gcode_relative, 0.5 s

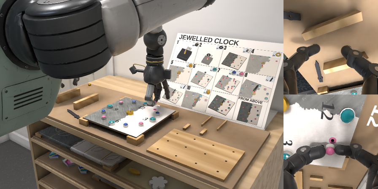R 575 -47 58, -1 0 -100, 97 24 -1, 12, tips 0 -17 128, 23 86 141, 0 13 130, -23 87 141. L 494 314 91, 0 0 -100, 91 -42 0, 33, tips 0 26 145, 23 -101 131, 0 -25 147, -23 -102 129. Base. Camera -210 -577 465, 75 56 -36, 59 -80 -1

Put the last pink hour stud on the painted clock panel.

T1 G91 G1 X2.7 Y2.5 Z-5.8 A0.0 B0.0 C0.0 S0.0
T1 M100 (thumb) 0.0 -0.5 1.2
T1 M100 (index) 0.0 1.0 -0.1
T1 M100 (middle) 0.0 0.9 0.6
T1 M100 (ring) 0.0 0.6 0.2
T2 G91 G1 X0.0 Y-0.5 Z0.2 A0.0 B0.0 C0.0 S33.0
